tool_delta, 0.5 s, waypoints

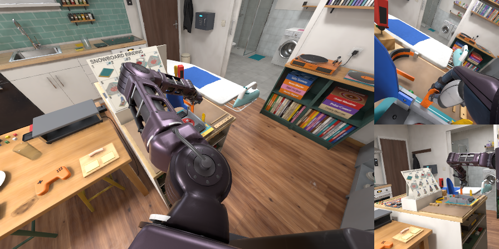R 36 464 632, -17 96 21, 76 -1 65, 0, tips 14 34 104, 21 44 106, 5 45 104, -8 36 47, -18 35 43. Base. Head -78 46. Camera 609, 0 72 70, 100 0 0

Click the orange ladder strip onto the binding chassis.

R499500506501499500500t504533480i494481490m499486492r500500500l501500501 B500500500
